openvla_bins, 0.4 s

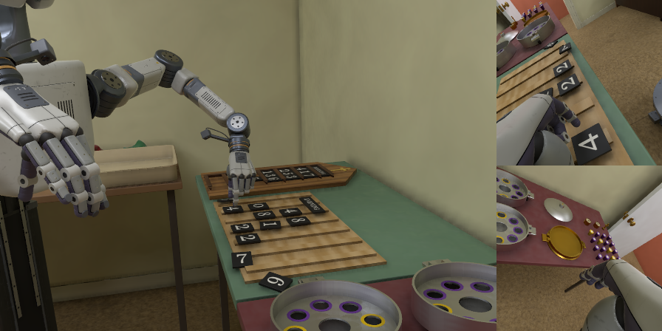R -225 37 569, 5 97 25, 90 6 -43, 96, tips 15 -12 123, 21 106 124, 4 106 125, -13 107 122, -28 104 102. L -45 97 1403, -11 96 24, -21 -26 94, 39, tips 15 -10 124, 15 -84 125, 6 -44 74, -10 -40 66, -22 -39 59. Base. Camera 488, -5 -97 -25

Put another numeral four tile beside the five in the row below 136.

128 128 128 128 128 128 255 128 128 128 128 128 128 128 128 128 128 128 128 128 128 128 128 134 125 126 128 128 104 128 128 128 128 128 128 128 128 128 128 128 128 128 128 128 128 128 128
